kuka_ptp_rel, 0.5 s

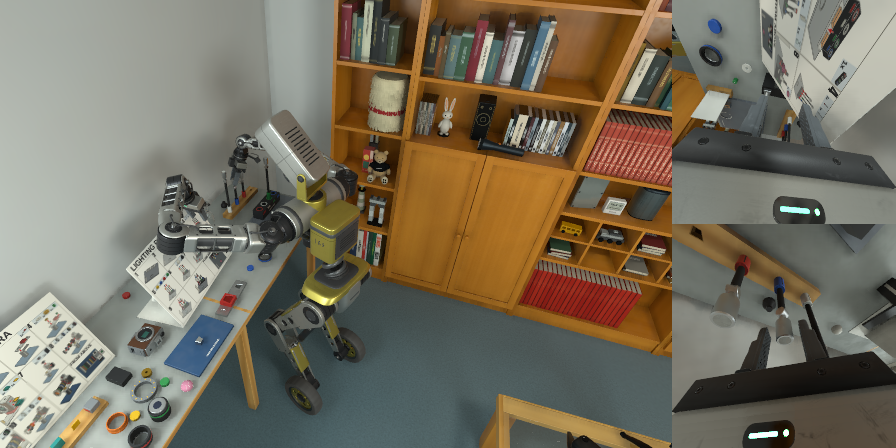R joints 94 16 -98 40 -69 73 139, 644 -120 165, 15 31 -94, -89 45 0, 40. L joints 123 60 -114 105 -63 73 -31, 442 225 244, 11 -33 -94, 95 32 0, 45. Torso joints 324. Base. Camera -739 913 1227, 46 -63 -62, -79 -61 3

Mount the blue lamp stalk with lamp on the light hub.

R: PTP_REL {A1 -0.27, A2 -0.18, A3 -0.30, A4 -0.03, A5 -0.38, A6 -0.33, A7 0.09}
R: GRIP(0.1)
